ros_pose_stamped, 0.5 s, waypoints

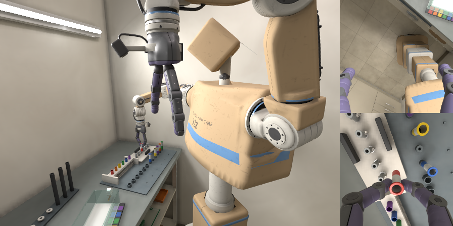R 240 -576 128, 0 1 -100, -47 88 1, 9, tips 0 -13 145, 0 13 146. L 328 243 554, 0 0 -100, 0 -100 0, 126, tips 0 75 146, 0 -74 147. Base. Camera 430 564 646, -32 -91 -25, -94 33 -1
right_pose: {position: {x: 0.2396, y: -0.5757, z: 0.1279}, orientation: {x: -0.244, y: 0.970, z: 0.007, w: 0.000}}
right_gripper: {position: 0.0091}
right_thumb: {thumb_x: 0.0000, thumb_y: -0.0129, thumb_z: 0.1454}
right_index: {index_x: 0.0000, index_y: 0.0128, index_z: 0.1462}
left_pose: {position: {x: 0.3282, y: 0.2433, z: 0.5537}, orientation: {x: -1.000, y: 0.000, z: 0.001, w: 0.000}}
left_gripper: {position: 0.1261}
left_thumb: {thumb_x: 0.0000, thumb_y: 0.0745, thumb_z: 0.1460}
left_index: {index_x: 0.0000, index_y: -0.0741, index_z: 0.1465}
base: {forward: 0.0000, left: 0.0000, turn_left: 0.000}

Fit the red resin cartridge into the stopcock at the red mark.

right_pose: {position: {x: 0.2802, y: -0.5923, z: 0.1281}, orientation: {x: -0.244, y: 0.970, z: 0.004, w: -0.001}}
right_gripper: {position: 0.0000}
right_thumb: {thumb_x: 0.0000, thumb_y: 0.0024, thumb_z: 0.1383}
right_index: {index_x: 0.0000, index_y: -0.0108, index_z: 0.1346}
left_pose: {position: {x: 0.3273, y: 0.2437, z: 0.5541}, orientation: {x: -1.000, y: 0.000, z: 0.001, w: 0.001}}
